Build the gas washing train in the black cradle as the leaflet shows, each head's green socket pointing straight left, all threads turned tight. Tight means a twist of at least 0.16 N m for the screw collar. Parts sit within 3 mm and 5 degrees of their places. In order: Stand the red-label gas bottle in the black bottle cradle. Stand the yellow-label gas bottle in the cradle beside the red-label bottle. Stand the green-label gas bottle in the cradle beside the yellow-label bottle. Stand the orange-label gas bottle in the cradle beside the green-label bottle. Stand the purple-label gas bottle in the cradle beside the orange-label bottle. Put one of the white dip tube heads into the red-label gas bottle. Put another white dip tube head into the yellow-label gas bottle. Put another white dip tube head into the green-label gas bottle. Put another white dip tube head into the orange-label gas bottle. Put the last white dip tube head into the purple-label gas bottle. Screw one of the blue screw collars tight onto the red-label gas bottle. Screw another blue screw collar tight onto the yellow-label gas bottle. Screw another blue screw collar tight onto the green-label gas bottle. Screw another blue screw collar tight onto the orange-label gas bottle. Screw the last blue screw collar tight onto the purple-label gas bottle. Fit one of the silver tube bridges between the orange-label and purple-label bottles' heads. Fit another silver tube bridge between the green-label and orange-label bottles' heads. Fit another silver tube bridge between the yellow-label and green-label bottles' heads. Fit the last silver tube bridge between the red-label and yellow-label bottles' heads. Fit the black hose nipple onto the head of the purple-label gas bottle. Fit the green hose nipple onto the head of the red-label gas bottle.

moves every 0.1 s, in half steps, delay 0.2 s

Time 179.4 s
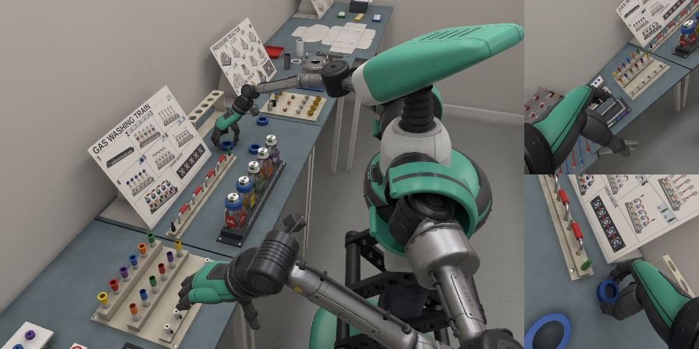C539 R461728580500600500405500467041t516520624i524577625m506576625r490540559l479540554e556653561 L476656351500600500586500449096t515512623i521394624m504394625r487393622l472396602e568644314

R501426496500474500500
R505404486500458500500r499501499l500501499e491466498
R514406466500442500500e487464497
R520426439500428500500
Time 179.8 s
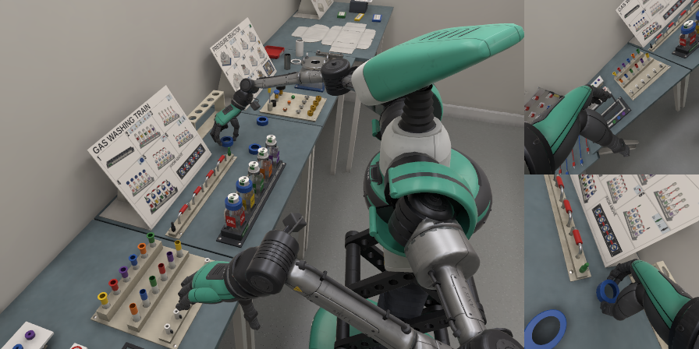C539 R462718580500600500410500456041t516520624i524577625m506576625r490541557l479540552e556649561 L476656351500600500586500449096t515512623i521394624m504394625r487393622l472396602e568644314

R527450419500420498500r500502499l500501499
R531466410500416498500
R533472409500416498500
R533474407500416498500
